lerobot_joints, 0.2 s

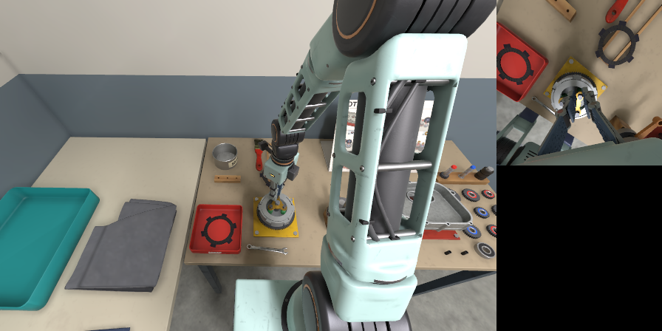R joints -2 27 6 129 -6 25 -41, 395 50 120, 0 0 -100, 81 -59 0, 16. Torso joints 401. Base. Camera -4 137 752, 63 1 -77, 2 -100 0
{"j1.pos": -2.2, "j2.pos": 26.6, "j3.pos": 6.1, "j4.pos": 128.7, "j5.pos": -6.1, "j6.pos": 25.0, "j7.pos": -40.7, "grip.pos": 12, "t1.pos": 401.1, "forward.pos": 0.0, "left.pos": 0.0, "turn_left.pos": 0.0}

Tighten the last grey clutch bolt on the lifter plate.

{"j1.pos": -1.3, "j2.pos": 26.5, "j3.pos": 7.4, "j4.pos": 128.8, "j5.pos": -7.8, "j6.pos": 25.1, "j7.pos": -44.9, "grip.pos": 12, "t1.pos": 401.1, "forward.pos": 0.0, "left.pos": -0.1, "turn_left.pos": 0.0}
